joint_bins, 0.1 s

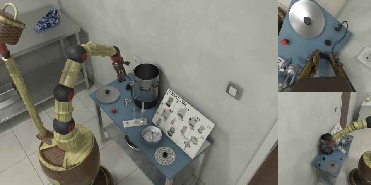R joints -6 18 18 91 -10 41 -95, 685 41 197, 22 -9 -97, 93 32 18, 40. Torso joints 103. Base. Camera -473 -905 1557, 57 39 -72, 57 -82 0

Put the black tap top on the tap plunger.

128 142 125 115 128 136 106 77 128 128 128 128
